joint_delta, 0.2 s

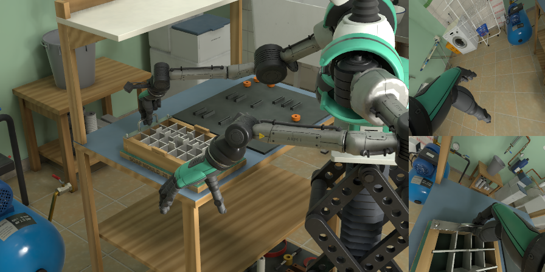R joints 55 8 -31 42 -5 -74 71, 667 -256 895, 1 2 -100, 62 -79 -1, 0, tips 14 43 123, 24 50 125, 6 52 124, -10 43 56, -22 42 51. L joints 88 119 -90 129 82 -50 13, 336 449 1069, 0 0 -100, -100 0 0, 96, tips 15 12 123, 21 -106 124, 4 -106 125, -13 -107 122, -28 -104 102. Torso joints 352. Base. Camera 46 1548 1833, 21 -86 -47, -98 -22 -3

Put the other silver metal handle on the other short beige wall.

Rt500497500i500505500m500503500r500499502l501499501 B500500500
